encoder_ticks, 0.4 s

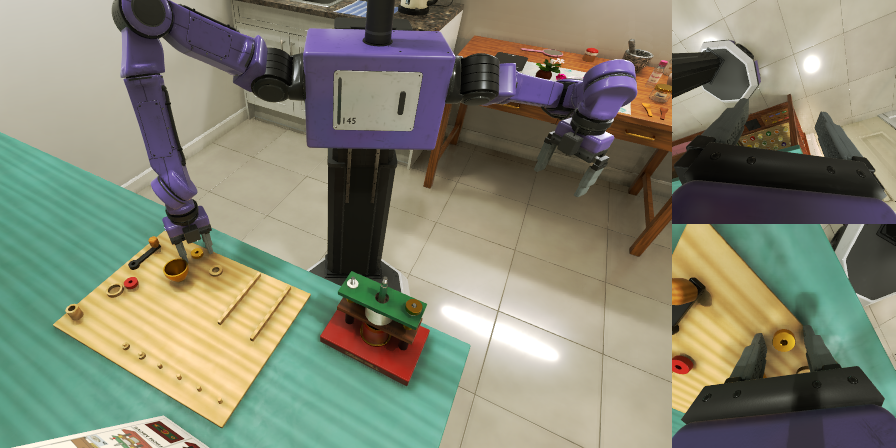R joints 153 46 -26 123 -63 -28 -4, 326 -441 823, 0 0 -100, -52 85 0, 52. L joints 134 113 71 137 -15 -158 37, 290 409 1051, 0 0 -100, 87 50 0, 94. Torso joints 758. Base. Camera 978 -98 1553, -72 1 -69, 0 100 2
3793,2574,1751,3450,1332,1732,2002,52,3570,3333,2858,3606,1875,245,2473,94,758,0,0,2048

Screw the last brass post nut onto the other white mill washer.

3791,2573,1751,3449,1334,1733,2004,1,3570,3333,2858,3606,1875,245,2473,94,758,0,0,2048
